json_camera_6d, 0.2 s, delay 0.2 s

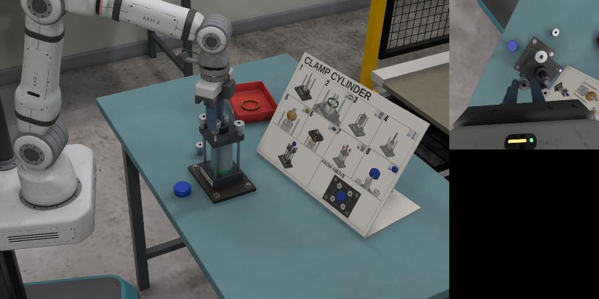R -22 -67 1500, 0 81 58, 42 -53 74, 25. Camera 1027, 0 -81 -58
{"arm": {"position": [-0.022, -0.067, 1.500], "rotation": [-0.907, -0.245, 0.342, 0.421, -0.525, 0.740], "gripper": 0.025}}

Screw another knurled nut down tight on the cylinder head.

{"arm": {"position": [-0.022, -0.062, 1.502], "rotation": [-0.908, -0.244, 0.342, 0.420, -0.524, 0.741], "gripper": 0.013}}
